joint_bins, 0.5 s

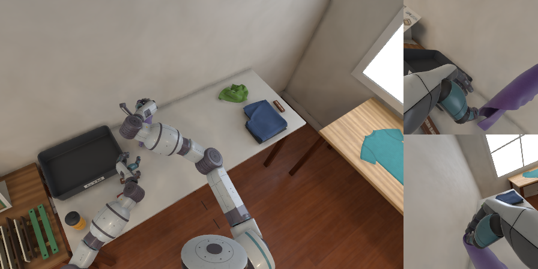R joints 133 10 -60 66 8 -115 134, 996 -110 482, 84 -10 -53, -12 -99 0, 0, tips 22 47 153, 30 64 155, 6 58 154. L joints 115 45 -74 116 23 -66 143, 867 50 227, 59 -69 -41, -76 -65 -1, 45, tips 21 -25 153, 30 -91 154, 6 -91 155. Torso joints 272. Base. Camera 141 183 1546, 41 -36 -84, -55 -83 8

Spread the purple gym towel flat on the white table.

128 128 128 128 128 128 128 1 128 128 128 128 128 128 128 128 128 123 111 118 98 131 160 110 96 128 128 128 128 128 128 128 128 128 128 128 128 128
